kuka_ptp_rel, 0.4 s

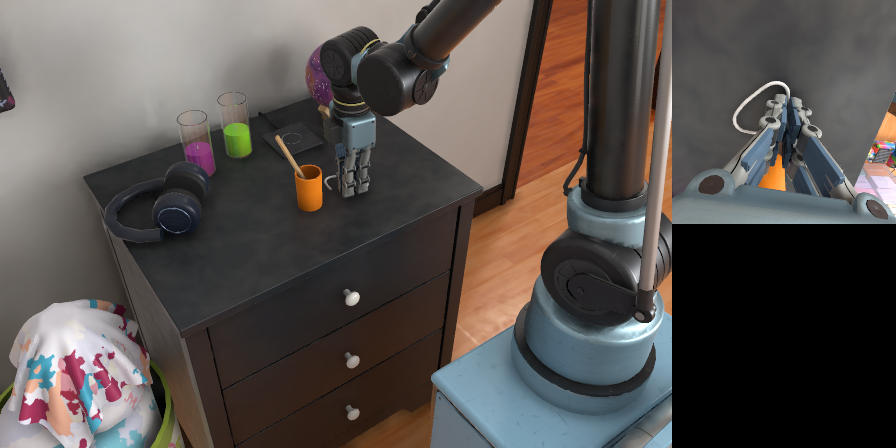R joints -12 11 142 0 89 111, 718 93 20, 0 0 -100, -99 17 0, 4. Camera -69 636 740, 64 -41 -65, -55 -83 -2

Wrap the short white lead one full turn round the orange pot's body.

PTP_REL {A1 -2.07, A2 -0.17, A3 0.05, A4 -0.14, A5 0.20, A6 29.47}
GRIP(0.0)
